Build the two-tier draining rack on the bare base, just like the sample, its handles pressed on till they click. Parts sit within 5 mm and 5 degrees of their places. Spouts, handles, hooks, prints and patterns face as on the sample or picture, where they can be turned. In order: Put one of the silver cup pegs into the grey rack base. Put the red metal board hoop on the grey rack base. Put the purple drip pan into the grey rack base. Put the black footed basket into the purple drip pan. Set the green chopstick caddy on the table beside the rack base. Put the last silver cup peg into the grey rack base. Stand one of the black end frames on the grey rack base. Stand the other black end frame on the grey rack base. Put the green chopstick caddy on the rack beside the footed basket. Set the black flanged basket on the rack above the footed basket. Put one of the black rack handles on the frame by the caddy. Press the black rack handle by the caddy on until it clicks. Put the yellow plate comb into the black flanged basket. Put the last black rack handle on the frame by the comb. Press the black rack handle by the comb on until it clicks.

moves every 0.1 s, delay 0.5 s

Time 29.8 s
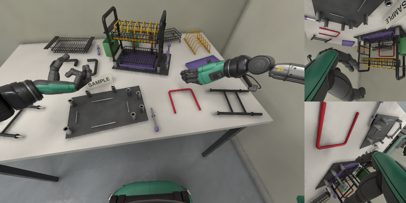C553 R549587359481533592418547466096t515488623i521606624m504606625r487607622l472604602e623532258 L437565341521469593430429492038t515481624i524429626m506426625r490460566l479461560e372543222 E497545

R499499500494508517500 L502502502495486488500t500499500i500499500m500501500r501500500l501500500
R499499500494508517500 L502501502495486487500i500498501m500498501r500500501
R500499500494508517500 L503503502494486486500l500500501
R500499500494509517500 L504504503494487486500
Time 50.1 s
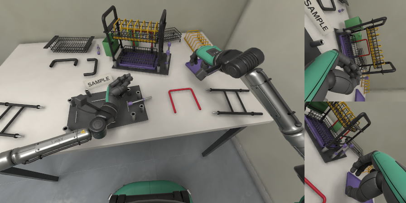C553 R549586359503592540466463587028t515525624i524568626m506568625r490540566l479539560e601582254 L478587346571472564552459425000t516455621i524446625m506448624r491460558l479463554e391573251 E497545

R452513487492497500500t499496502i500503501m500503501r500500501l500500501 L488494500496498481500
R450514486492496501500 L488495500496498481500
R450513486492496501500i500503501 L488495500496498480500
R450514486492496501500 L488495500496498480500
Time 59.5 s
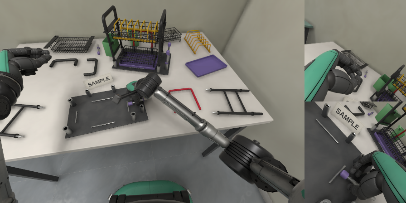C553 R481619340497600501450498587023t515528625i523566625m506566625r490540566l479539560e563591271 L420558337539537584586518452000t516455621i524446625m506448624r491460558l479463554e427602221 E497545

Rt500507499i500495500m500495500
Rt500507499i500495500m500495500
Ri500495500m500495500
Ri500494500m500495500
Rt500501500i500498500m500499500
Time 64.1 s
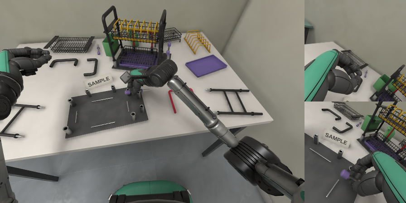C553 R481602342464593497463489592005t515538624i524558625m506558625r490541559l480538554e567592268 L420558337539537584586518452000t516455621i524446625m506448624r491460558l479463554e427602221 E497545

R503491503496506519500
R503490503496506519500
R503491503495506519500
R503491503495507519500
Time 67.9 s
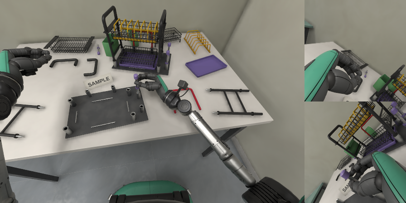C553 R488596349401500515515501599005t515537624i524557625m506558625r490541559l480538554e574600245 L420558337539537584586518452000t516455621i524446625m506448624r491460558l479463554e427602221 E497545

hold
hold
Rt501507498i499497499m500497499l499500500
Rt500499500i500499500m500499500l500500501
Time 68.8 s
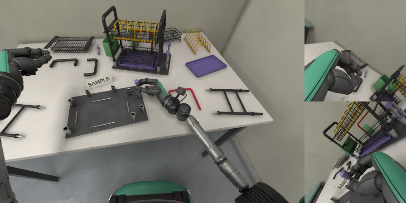C553 R488603349401500515515501599006t515537624i524558625m506558625r490541559l479538554e569601243 L420558337539537584586518452000t516455621i524446625m506448624r491460558l479463554e427602221 E497545

Rr500498503l500500502
Rr500498503l500501504
Rr500499503
Rt501499500l500501503
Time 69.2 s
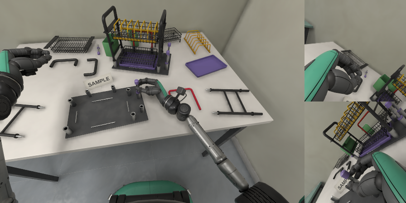C553 R488603349401500515515501599010t514535624i524560625m506560625r490541559l479538554e569601243 L420558337539537584586518452000t516455621i524446625m506448624r491460558l479463554e427602221 E497545

Rr500500502
Rr500500502
hold
hold
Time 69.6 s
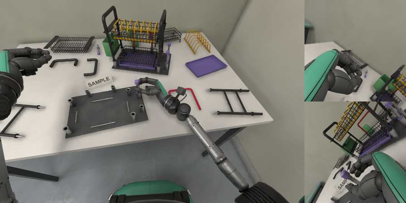C553 R488603349401500515515501599022t514529624i524566625m506566625r490539562l479538558e569601243 L420558337539537584586518452000t516455621i524446625m506448624r491460558l479463554e427602221 E497545

Rr500501501
hold
R501500500
hold
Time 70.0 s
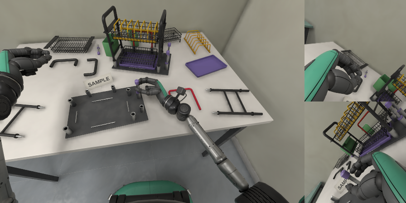C553 R488603349401500515515501599022t515528624i524566625m506566625r491539565l479539559e569601243 L420558337539537584586518452000t516455621i524446625m506448624r491460558l479463554e427602221 E497545

hold
hold
hold
R505500500
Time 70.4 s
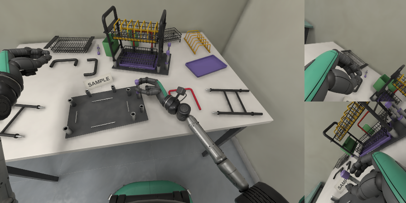C553 R488603349401500515515501599022t515528624i524566625m506566625r491540566l479539559e569601243 L420558337539537584586518452000t516455621i524446625m506448624r491460558l479463554e427602221 E497545

R511500499
R517500498
R520500497
R519499498
R514499498
R507500499
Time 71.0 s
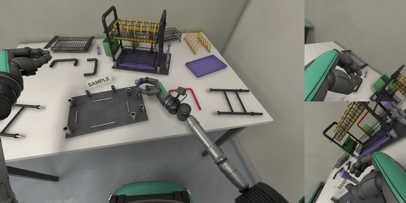C553 R489604349401500515515501599022t515528624i524566625m506566625r491540566l479539559e570601242 L420558337539537584586518452000t516455621i524446625m506448624r491460558l479463554e427602221 E497545

R503500500
hold
hold
hold
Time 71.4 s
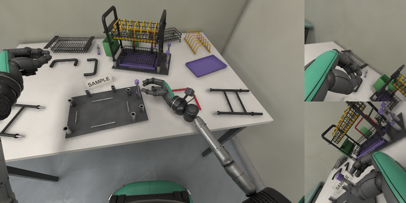C553 R496603348401500515515501599022t515528624i524566625m506566625r491540566l479539559e573601239 L420558337539537584586518452000t516455621i524446625m506448624r491460558l479463554e427602221 E497545

Rt500498500i500502500
Rt499490501i498512502m500492494
Rt500476502i496526502m499479476
Rt500467500i493533499m500478459
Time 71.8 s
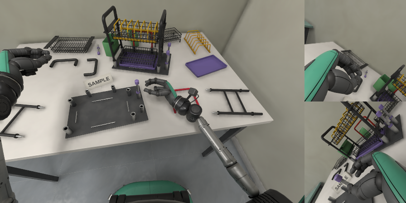C553 R498604348401500515515501599022t515528624i524566625m506566625r491540566l479539559e573601239 L420558337539537584586518452000t516455621i524446625m506448624r491460558l479463554e427602221 E497545

Rt500470497i493527496m500488463
Ri495515496m501499476
Rt500492498m501500489
hold
Rm500500497
hold
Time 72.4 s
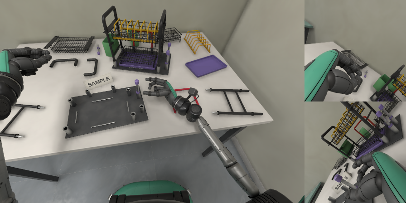C553 R498604348401500515515501599054t515500626i519596627m505543592r491540566l479539559e573601239 L420558337539537584586518452000t516455621i524446625m506448624r491460558l479463554e427602221 E497545

R501500500500500498500t500505501i499490501
R503501501500499495500t500510501i499484500
R507502503500499491500t500513501i500484497
R510503504500498486500t500512498i500487489e536483519
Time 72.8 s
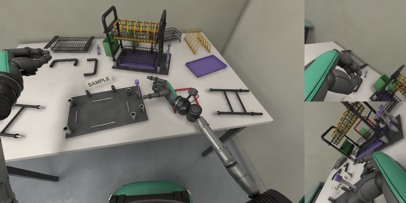C553 R498604348401500515515501599071t515488623i516605624m506543576r491540566l479539559e573601239 L420558337539537584586518452000t516455621i524446625m506448624r491460558l479463554e427602221 E497545

R514503505500498483500t500511493i501488484e540478522
R516503506500498481500t500512485i501490487e532480520
R515503507500497481500t501510485i502490493e520486514
R515504507500497480500t501510489i501490499e511490511
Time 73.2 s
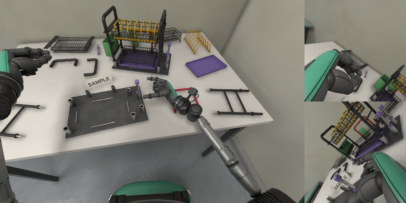C553 R498604348401503514514501599061t515493624i515595625m506544575r491540566l479539559e576600240 L420558337539537584586518452000t516455621i524446625m506448624r491460558l479463554e427602221 E497545

R516503508500498480500t501512495i500495500e508491510
R517503507500498480500t501510498i501495500e508491511
R517504507500497480500t501508499i500498499
R517503507500497481500t500498500i501497499m500500499
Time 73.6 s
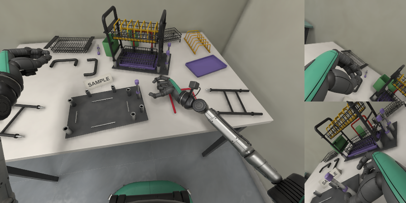C553 R503605350404525511511498599036t515510618i516578609m506544575r491540566l479539559e589593247 L420558337539537584586518452000t516455621i524446625m506448624r491460558l479463554e427602221 E497545

R516502507500498481500i500498500
R517502507500498480500t500501500i500498500
R517502507501497480500
R517503507500497480500t501505500m500500501
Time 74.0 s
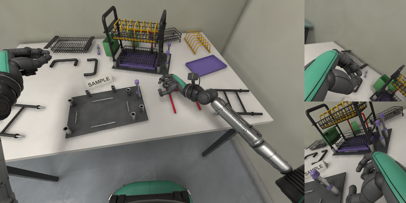C553 R510608353414550508507496600018t517523607i517569608m506544575r491540566l479539559e593589252 L420558337539537584586518452000t516455621i524446625m506448624r491460558l479463554e427602221 E497545

R517503507500497481500t500501499i500498499
R518502508500498481500t500503499i501495499m500500499r499500499l500500499
R518502507500498480500t500499500i500499500m501500500r499500500l500500501
R518501507500497480500t500503499i500497499m500500499r500500499l500500499
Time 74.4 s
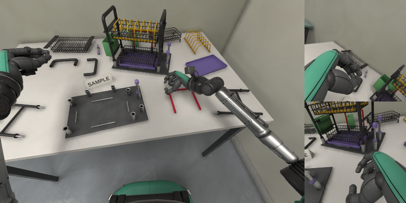C553 R518610356432574504501495600016t517524607i517566608m506544574r491540566l479539559e597584258 L420558337539537584586518452000t516455621i524446625m506448624r491460558l479463554e427602221 E497545

R518501507500497480500t500501501i499502501m500500501r500500501l500500501
R518501507500497480500i500502501
R517501507501498481500
R517500507501498483500i500501500
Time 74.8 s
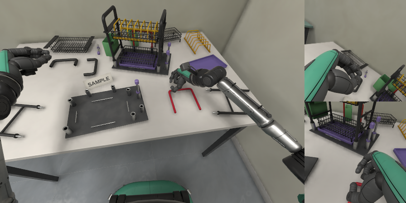C553 R526612358454589502496496600010t517528606i518563607m506544573r490540565l479539559e597580264 L420558337539537584586518452000t516455621i524446625m506448624r491460558l479463554e427602221 E497545

R514501505500498486500
R510500504500498489500
R506500502500499493500
hold
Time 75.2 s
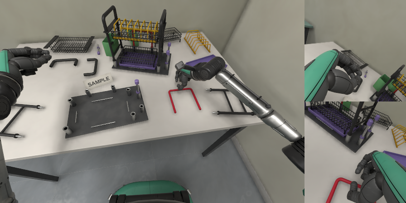C553 R534613361481598499491499600010t517529607i518565608m506543574r490540566l478539560e597576269 L420558337539537584586518452000t516455621i524446625m506448624r491460558l479463554e427602221 E497545

hold
hold
R497507500500499500500
R495515500500498501500
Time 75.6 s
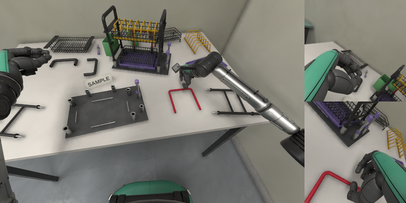C553 R540613363498600499488500599010t517529607i518565608m506543574r490540566l478539560e596574271 L420558337539537584586518452000t516455621i524446625m506448624r491460558l479463554e427602221 E497545

R495521499
R497520500
R499519500
R500516500
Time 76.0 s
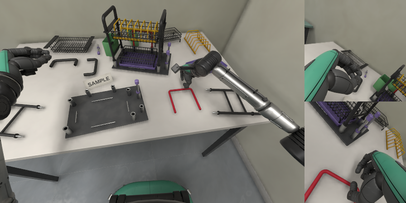C553 R540614363500600500488500599010t517529607i518565608m506543574r490540566l478539560e596574272 L420558337539537584586518452000t516455621i524446625m506448624r491460558l479463554e427602221 E497545

R500514499
R500513499
R499508500
hold
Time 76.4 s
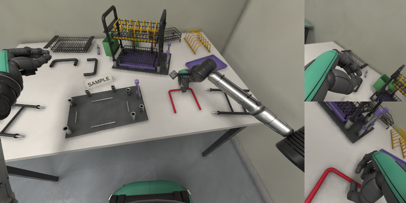C553 R539622363499600499486501599010t517529607i518565608m506543574r490540566l478539560e594577271 L420558337539537584586518452000t516455621i524446625m506448624r491460558l479463554e427602221 E497545

hold
Rt501499500
hold
Rt500505500i500496501
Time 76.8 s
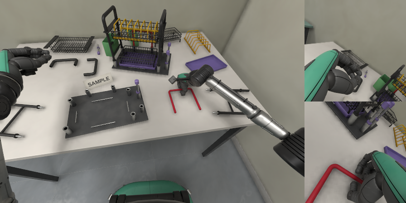C553 R539627363499600500486500599010t517529607i518565607m506543574r490540566l478539560e594578270 L420558337539537584586518452000t516455621i524446625m506448624r491460558l479463554e427602221 E497545

Rt500505500
R500502499i500496501
Ri500495500
Rt500501500
Rt500502500i500495500
Rt500503500i500496500
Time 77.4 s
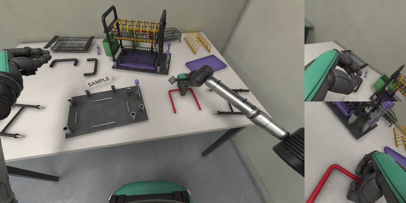C553 R539627363499600500486500599008t517531606i518563608m506543574r490540566l478539560e593578270 L420558337539537584586518452000t516455621i524446625m506448624r491460558l479463554e427602221 E497545

Ri500496501
Rt500500499i500499499
Rt501504497i501495497m500500498r500500498l501500498
Rt502508495i502492495m500500497r500500497l501500497
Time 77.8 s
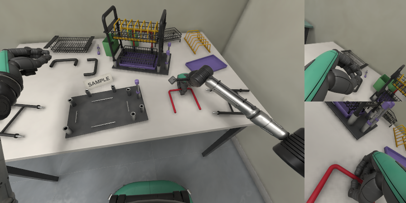C553 R539627363499600500486500599002t517534606i518559607m506543574r490540566l478539560e594578270 L420558337539537584586518452000t516455621i524446625m506448624r491460558l479463554e427602221 E497545

Rt502509495i502491496m500500497
Rt501510496m500500497r500500497l501500497
Ri501491496m500500497r500500497
Rm500500497l501500497
Rm500500497r500500497
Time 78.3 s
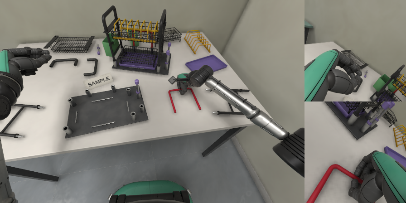C553 R539627363499600500486500599000t517536605i519556606m506543573r490540565l479539559e594578270 L420558337539537584586518452000t516455621i524446625m506448624r491460558l479463554e427602221 E497545

Rm500500497l500500498
Rr500501498l501499500
Ri501492496
Rm500500499
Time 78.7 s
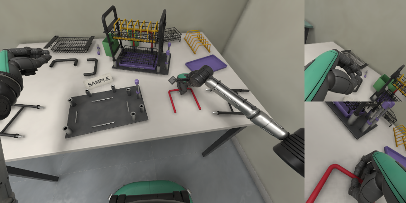C553 R539627363499600500486500599000t518537605i519556607m506544569r490540562l479539556e594578270 L420558337539537584586518452000t516455621i524446625m506448624r491460558l479463554e427602221 E497545

hold
hold
hold
hold
hold
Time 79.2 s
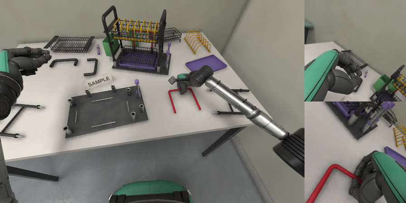C553 R539627363499600500486500599000t517537605i519556607m506544566r490540559l480538554e594578270 L420558337539537584586518452000t516455621i524446625m506448624r491460558l479463554e427602221 E497545

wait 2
R501493499502500500500e506496499
R501485498505500501500
R501477497510499502500
R501476495513500502500 L500499499
R501478493515500502500l499500500
R500480493516500503500
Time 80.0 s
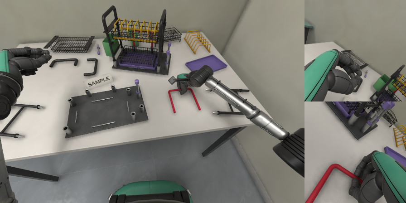C553 R539627363499600500486500599000t518537605i519556607m506544565r490540559l480538554e594578270 L420558337539537584586518452000t516455621i524446625m506448624r491460558l479463554e427602221 E497545

R500482492515499503500
R500483491515499503500i502492496
R500483490515500503500
R500484490516500503500i501493496
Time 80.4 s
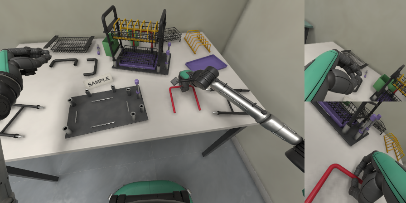C553 R539617362497598517486482597000t518537606i519556608m506544565r490540559l479538554e600577264 L420558337539537584586518452000t516455621i524446625m506448624r491460558l479463554e427602221 E497545

R501485489516500502500
R501486488515500502500
R501486487515500503500
R501487488514500503500
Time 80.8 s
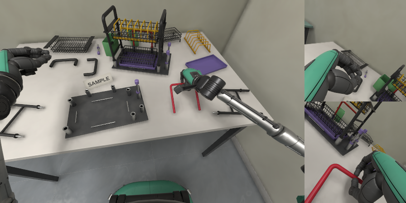C553 R539611360494593536487464592000t518537606i519556608m506544565r490541559l478538554e604577258 L420558337539537584586518452000t516455621i524446625m506448624r491460558l479463554e427602221 E497545

R501490490512500502500
R501493493508500501500
R500496497504500500500
R500498499
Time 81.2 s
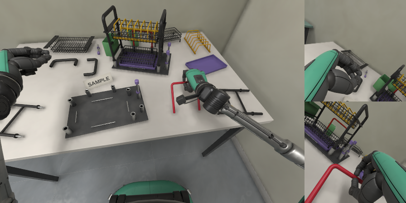C553 R540605356491583555488444582000t518537606i519556608m506544565r490541559l478538554e606580248 L420558337539537584586518452000t516455621i524446625m506448624r491460558l479463554e427602221 E497545

hold
hold
R501495504502502500500e497502502
R502489508505505499500e492506504
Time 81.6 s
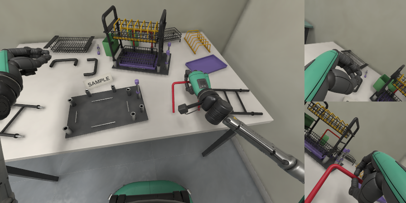C553 R540601353490574567490432573000t518537606i519556608m506544565r490541559l478538554e605583239 L420558337539537584586518452000t516455621i524446625m506448624r491460558l479463554e427602221 E497545

R504481514509509498500e485512506
R505475519511512497500
R506471522513513497500
R506470522513514497500
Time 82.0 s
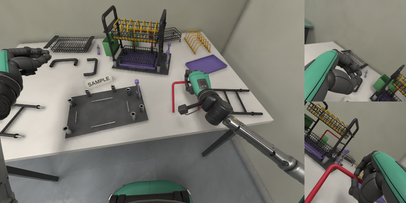C553 R540601353490574567490432573000t518537606i519556608m506544565r490541559l478538554e605583239 L420558337539537584586518452000t516455621i524446625m506448624r491460558l479463554e427602221 E497545

R507471520513514497500
R506473518512512497500
R505480513510509498500
R503486509507507498500
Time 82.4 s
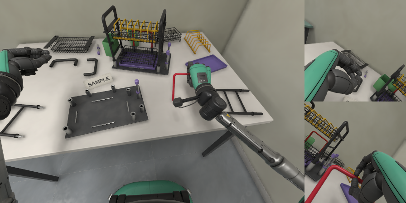C553 R543593359502565576496424565000t518537606i519556608m506544565r490541559l478538554e600587241 L420558337539537584586518452000t516455621i524446625m506448624r491460558l479463554e427602221 E497545

R501492505
hold
hold
hold
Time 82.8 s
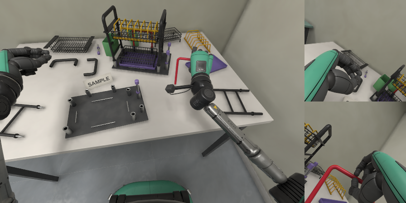C553 R546581368519550585503413550000t518537606i519556608m506544565r490541559l478538554e587594248 L420558337539537584586518452000t516455621i524446625m506448624r491460558l479463554e427602221 E497545

R500496499e493502495 L500496499501500500500e510500502
R500487499501500500500e474504486 L500488499e526496508
R500477499e457501479 L500479499e536488511
R501475499e450494478 L500477499e537480511
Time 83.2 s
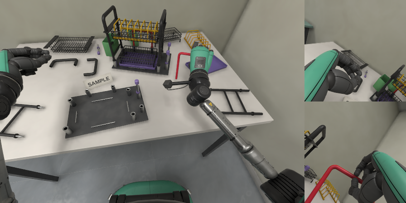C553 R546579370523547585504412547000t518537606i519556608m506544565r490541559l478538554e585594249 L420558337539537584586518452000t516455621i524446625m506448624r491460558l479463554e427602221 E497545

R501481499e450491480 L499482499e533480508
R501491500e450495483 L499491501e528486508
Re462500489 L500498502e519494506
R500502501 Le510500504
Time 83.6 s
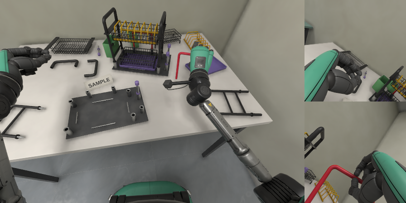C553 R546578370523546586504412547000t518537606i519556608m506544565r490541559l478538554e581598248 L420557338539537584586519452000t516455621i524446625m506448624r491460558l479463554e431604223 E497545

R500500501500501500500 L500501500
hold
hold
hold
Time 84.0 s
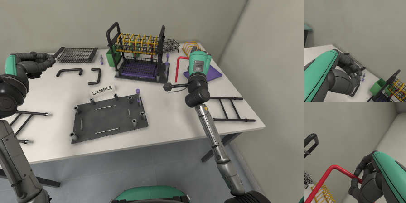C551 R546581374522547586504412547000t518537606i519556608m506544565r490541559l478538554e557604243 L420559342539537584586519452000t516455621i524446625m506448624r491460558l479463554e446605231 E497545

B500499505
B502498515
B503497527
B504496538
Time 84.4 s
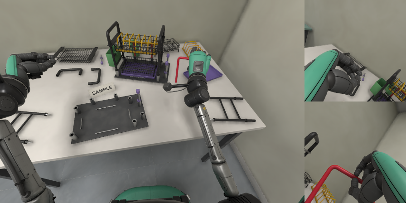C551 R546581374523547585504412547000t518537606i519556608m506544565r490541559l478538554e556604242 L420559341539537584586519452000t516455621i524446625m506448624r491460558l479463554e447605231 E497545

B505495547
B507493557
B508492565
B508492572
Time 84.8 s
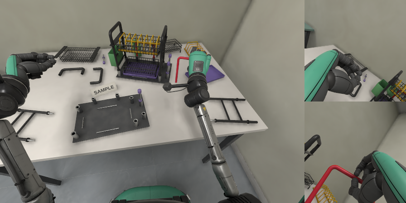C551 R546580374523547585504412547000t518537606i519556608m506544565r490541559l478538554e556604242 L420559341539537584586519452000t516455621i524446625m506448624r491460558l479463554e447605231 E497545

B508492578
B509491582
B510490585
B510490585
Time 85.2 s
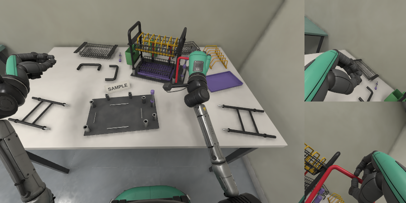C551 R546580374523547585504412547000t518537606i519556608m506544565r490541559l478538554e556604241 L420559341539537584586519452000t516455621i524446625m506448624r491460558l479463554e447605232 E497545

B510490585
B509491583
B509491579
B508492574
